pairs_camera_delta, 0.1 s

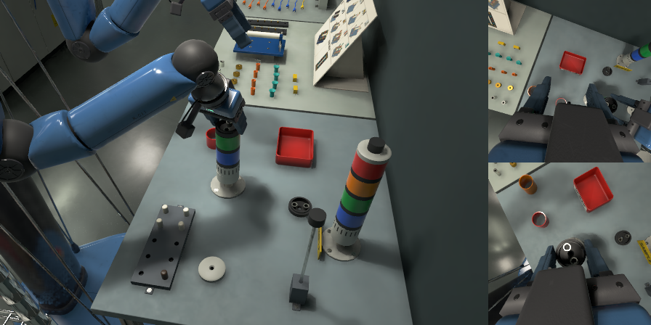R -34 -88 792, 20 33 92, 90 31 -31, 55. L -1 -293 817, 56 60 57, -1 69 -73, 68. Base. Camera 1503, 2 -72 -69

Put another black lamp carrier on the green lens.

R: position x=+0 y=+2 z=+2 grip=-6 | L: position x=+0 y=+0 z=+0 | base forward=+0 left=+0 turn_left=+0.0
